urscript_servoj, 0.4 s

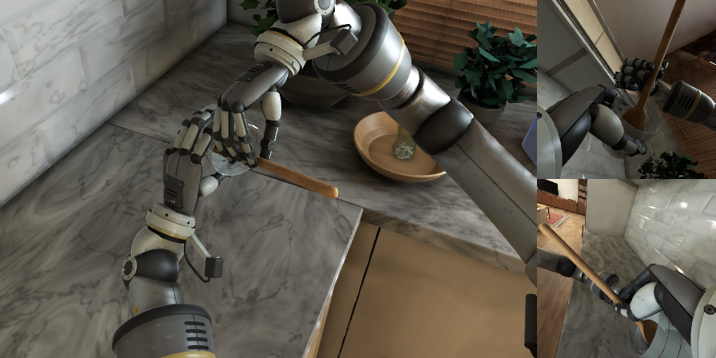R joints 123 47 -52 84 120 -88 0, 652 -157 286, -26 35 -90, 56 81 15, 5, tips 14 26 104, 17 44 106, 2 43 105, -12 56 103, -24 62 92. L joints 102 -1 -63 53 16 54 77, 714 -205 253, -21 -97 12, -18 -8 -98, 69, tips 12 1 104, 17 -81 105, 3 -80 105, -11 -77 102, -23 -77 91. Torso joints 133. Camera 478 251 657, 26 -69 -67, -92 -40 5
servoj([2.1468, 0.8194, -0.8999, 1.4732, 2.0893, -1.5367, -0.0083]) # right
rq_move(240) # right
set_thumb([0.014, 0.026, 0.104]) # right
set_index([0.017, 0.044, 0.106]) # right
set_middle([0.002, 0.043, 0.105]) # right
set_ring([-0.012, 0.056, 0.103]) # right
set_little([-0.024, 0.062, 0.092]) # right
servoj([1.7724, -0.0201, -1.0911, 0.9333, 0.2715, 0.9393, 1.3465]) # left
rq_move(37) # left
set_thumb([0.012, 0.001, 0.104]) # left
set_index([0.017, -0.081, 0.105]) # left
set_middle([0.003, -0.080, 0.105]) # left
set_ring([-0.011, -0.077, 0.102]) # left
set_little([-0.023, -0.077, 0.091]) # left
set_torso([0.133])

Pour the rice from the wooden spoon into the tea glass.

servoj([2.1427, 0.8632, -0.9238, 1.6259, 1.9725, -1.4782, -0.0374]) # right
rq_move(255) # right
set_thumb([0.016, 0.055, 0.091]) # right
set_index([0.016, 0.025, 0.096]) # right
set_middle([0.004, 0.034, 0.100]) # right
set_ring([-0.011, 0.056, 0.103]) # right
set_little([-0.023, 0.062, 0.092]) # right
servoj([1.7704, -0.0201, -1.0911, 0.9325, 0.2717, 0.9412, 1.3469]) # left
rq_move(85) # left
set_thumb([0.013, -0.014, 0.105]) # left
set_index([0.017, -0.070, 0.106]) # left
set_middle([0.003, -0.077, 0.105]) # left
set_ring([-0.011, -0.075, 0.102]) # left
set_little([-0.023, -0.078, 0.091]) # left
